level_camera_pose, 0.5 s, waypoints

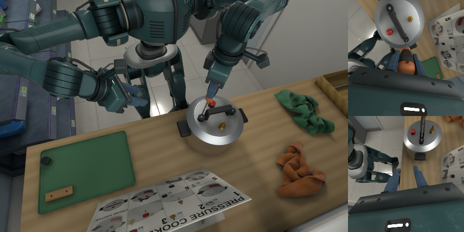R -73 424 317, 60 71 37, 52 1 -85, 39. L 145 404 341, -1 100 0, -43 0 -90, 33. Base. Camera 1552, 6 86 51, 100 -7 0
R482606329560571537552501415039 L536601335499600500457500410033 B500500500

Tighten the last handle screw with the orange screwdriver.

L536601335499600500564501423000
